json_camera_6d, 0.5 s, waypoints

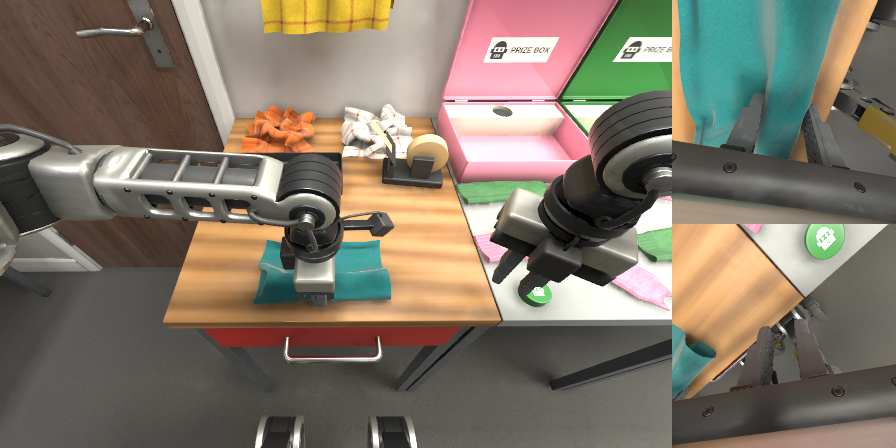R 229 71 384, 0 61 79, 86 40 -31, 22. L -25 97 466, 0 61 79, 0 79 -61, 38. Base. Head 0 52. Camera 1248, 0 -62 -79
{"right": {"position": [0.229, 0.071, 0.384], "rotation": [0.503, -0.681, 0.531, 0.864, 0.397, -0.309], "gripper": 0.022}, "left": {"position": [-0.025, 0.097, 0.466], "rotation": [1.000, -0.004, -0.003, 0.001, 0.789, -0.615], "gripper": 0.038}, "base": [0.000, 0.000, 0.000], "head": [0.000, 0.908]}

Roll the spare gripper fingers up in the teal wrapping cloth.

{"right": {"position": [0.229, 0.071, 0.384], "rotation": [0.503, -0.681, 0.532, 0.864, 0.397, -0.309], "gripper": 0.022}, "left": {"position": [-0.024, 0.104, 0.461], "rotation": [1.000, 0.002, 0.002, 0.000, 0.788, -0.615], "gripper": 0.032}, "base": [0.000, 0.000, 0.000], "head": [0.000, 0.908]}
